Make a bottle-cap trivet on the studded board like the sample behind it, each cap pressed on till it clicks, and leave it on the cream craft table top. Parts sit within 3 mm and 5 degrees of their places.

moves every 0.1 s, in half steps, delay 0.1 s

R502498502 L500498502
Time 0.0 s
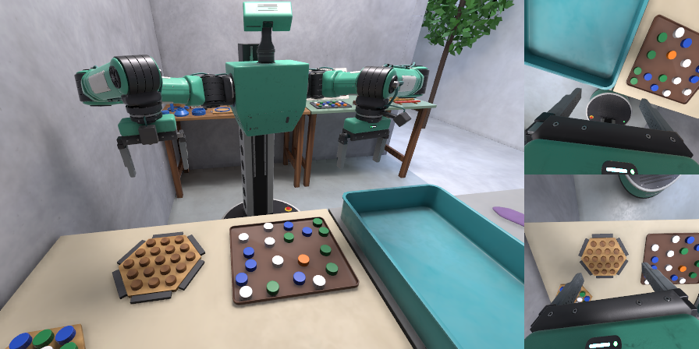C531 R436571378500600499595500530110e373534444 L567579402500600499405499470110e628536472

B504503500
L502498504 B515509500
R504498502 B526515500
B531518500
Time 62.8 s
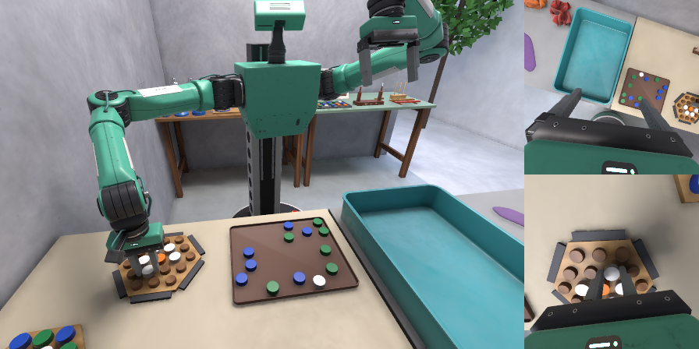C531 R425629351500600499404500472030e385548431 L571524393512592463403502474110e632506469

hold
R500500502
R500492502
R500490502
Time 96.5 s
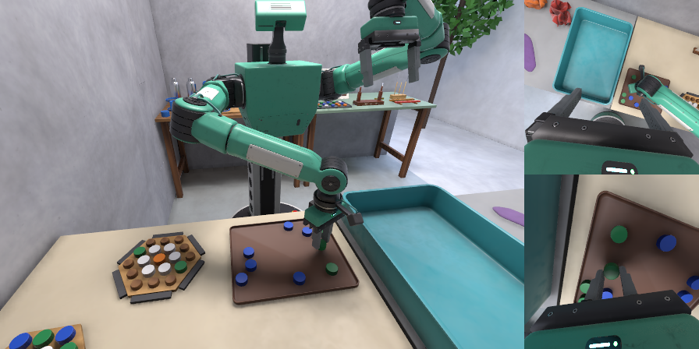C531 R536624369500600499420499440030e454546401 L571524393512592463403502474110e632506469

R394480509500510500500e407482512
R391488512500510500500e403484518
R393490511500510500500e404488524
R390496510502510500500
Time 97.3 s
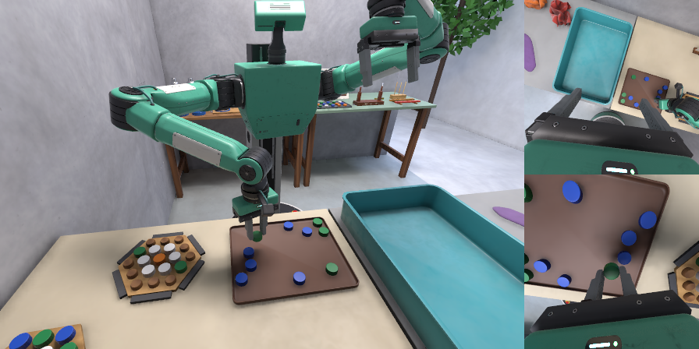C531 R491620373500600499412500452030e412541412 L571524393512592463403502474110e632506469

R390498510500510500500e419502551
R392498509500512500500e423498554
R395498511500510500500
R395498511500510502500
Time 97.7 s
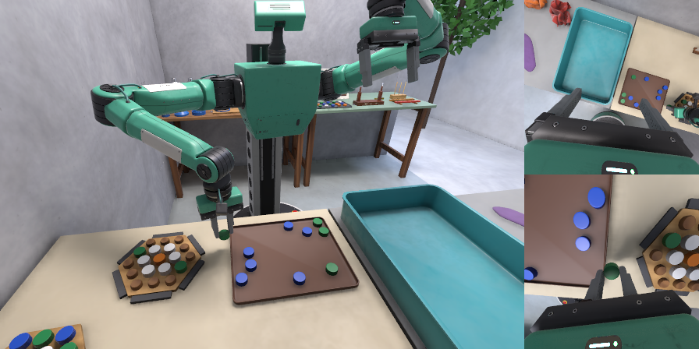C531 R468620375501600499409500459030e394542423 L571524393512592463403502474110e632506469

R392498509500510502500
R392500509500510502500
R394502509500510500500
R403504510500510500500
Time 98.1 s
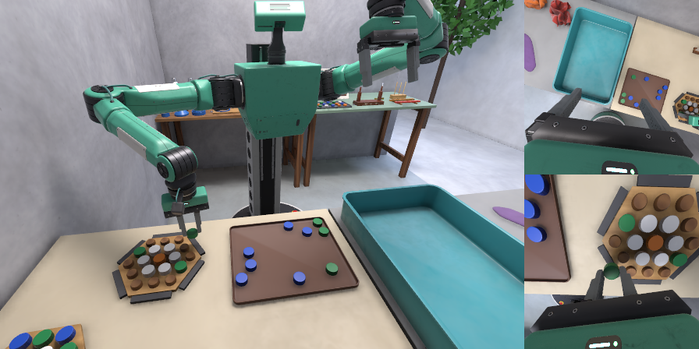C531 R445620377500600499406500466030e380544437 L571524393512592463403502474110e632506469

R414506509500510500500
R432508507e478502535
R452508505500502502500
R474508503
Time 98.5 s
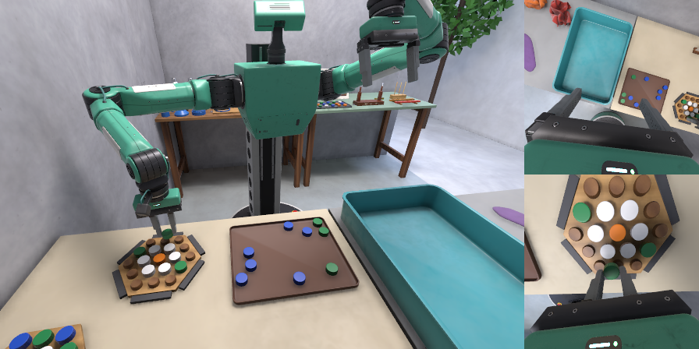C531 R428622378501600500404501471030e371547449 L571523393512592463403502474110e632506469

R490508503
R498504502
hold
hold
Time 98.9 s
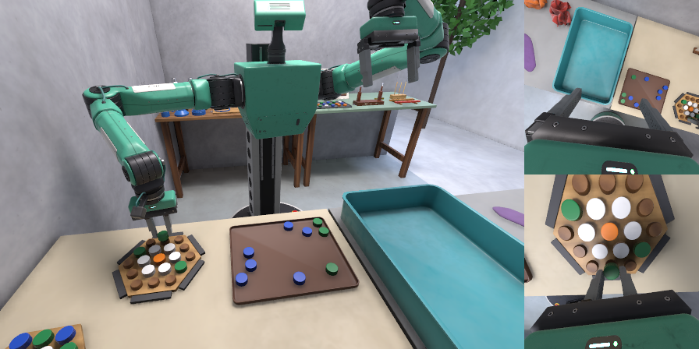C531 R426624379500600500404500471030e370547450 L571524393512592463403502474110e632506469

hold
hold
hold
R504496502
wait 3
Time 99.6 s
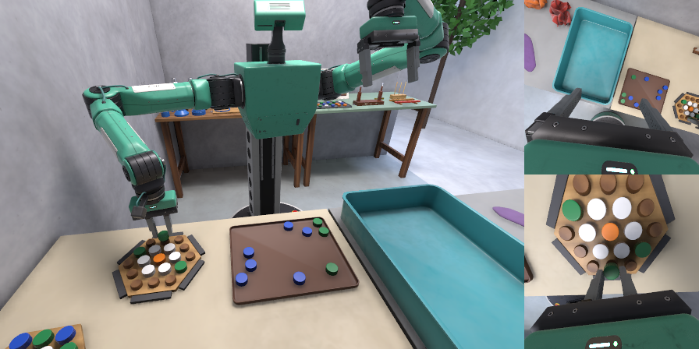C531 R426624379500600500404500471030e370547450 L571524393512592463403502474110e632506469

R500504502
R502512502
R502518502
R502516502
R500516502
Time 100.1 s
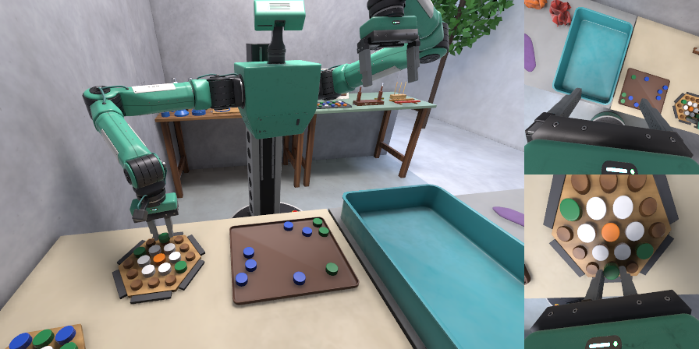C531 R426626378500600500404500471030e371547449 L571524393512592463403502474110e632506469

R500514504
R500510504
R502508502
R502510502
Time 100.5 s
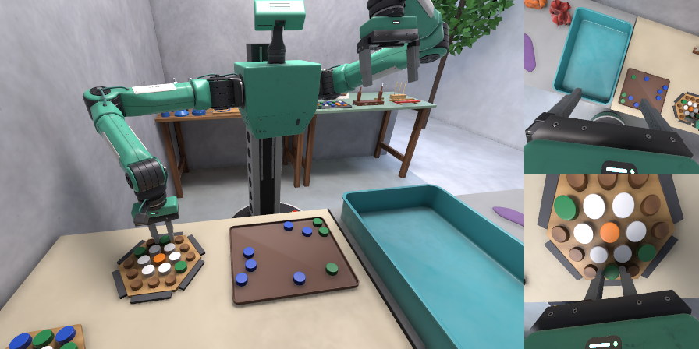C531 R426629378500600499404500471030e371548449 L571524393512592463403502474110e632506469

hold
hold
R500500504
R500492504
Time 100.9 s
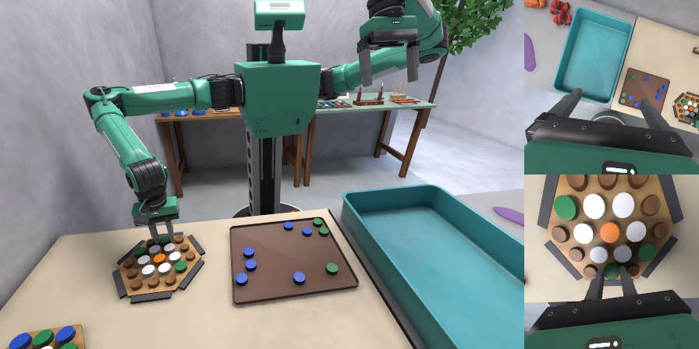C531 R426629378500600499404500471030e371548449 L571524393512592463403502474110e632506468

R502490504
R502490502
hold
hold
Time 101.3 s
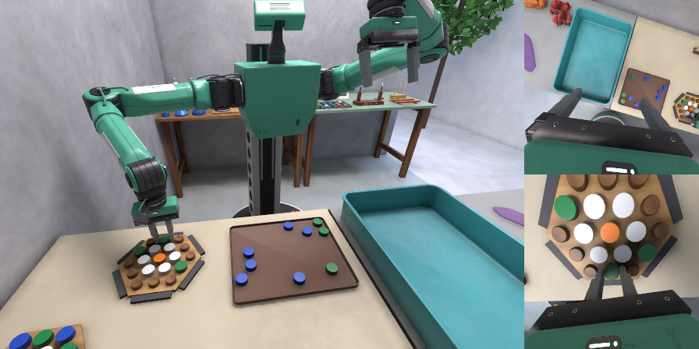C531 R426628378500600500404500471030e371548449 L571524393512592463404502474110e632506469

hold
R500500502
R500502502500500500510
R500502504500500500505
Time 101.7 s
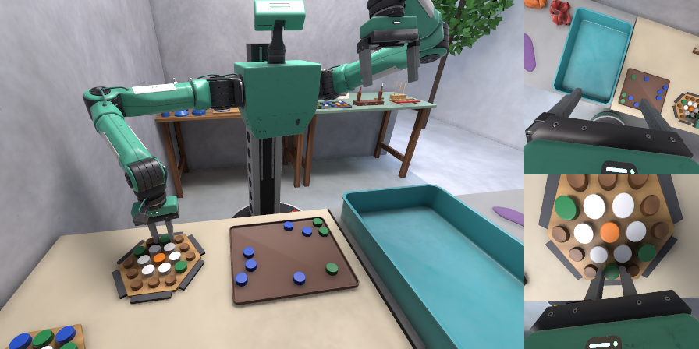C531 R426629378500600500404500471030e371548449 L571524393512592463403502474110e632506469

hold
hold
R502496502
R508484501
R518468498500500500505
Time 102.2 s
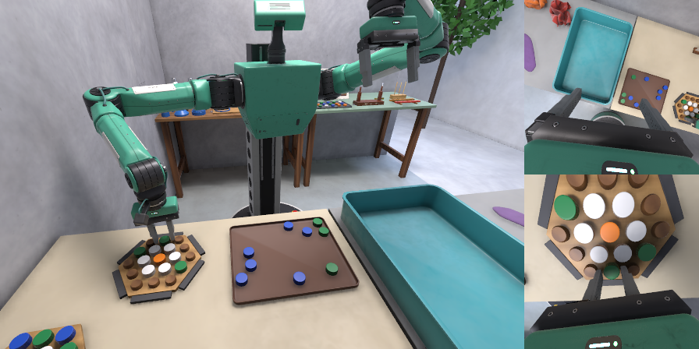C531 R426629379500600500404500471034e371548449 L571524393512592463403502474110e632506469

R544464493
R571468488
R595476482e551480432
R604482479
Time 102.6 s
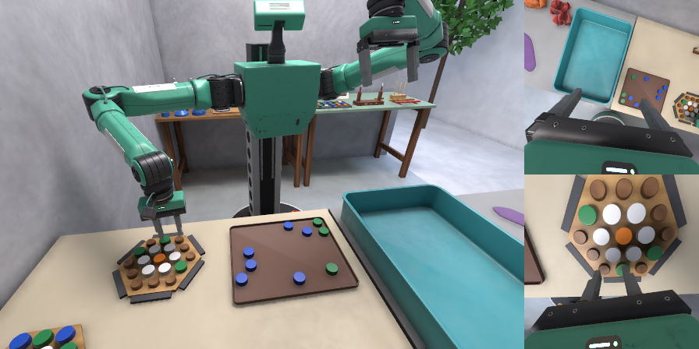C531 R435623377500600500404500471039e374546444 L571524393512592463404502474110e632506469

R610486478
R611490480
R611494480
R612494478e585492431
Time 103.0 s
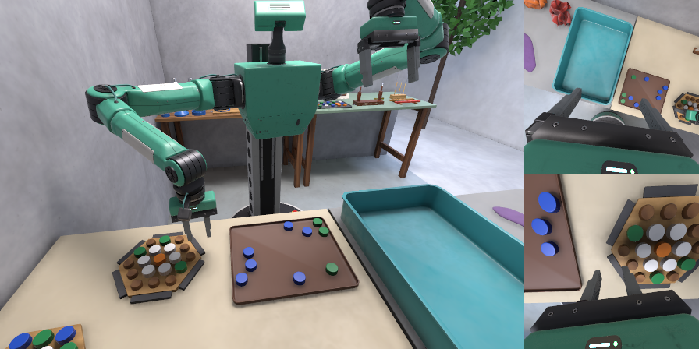C531 R457620372500600500404500471039e387543429 L571524393512592463403502474110e632506469

R611498480e592490434
R613498480
R611498480
R610496478
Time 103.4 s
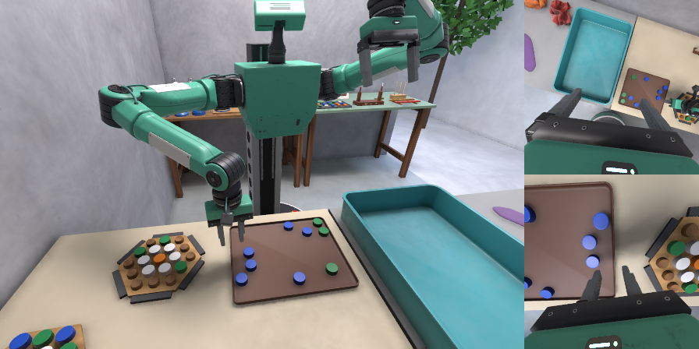C531 R480620367500600500404500471039e405541416 L571524393512592463404502474110e632506469

R610496478
R611498480
R613500480498500500500
R610500478e614508472
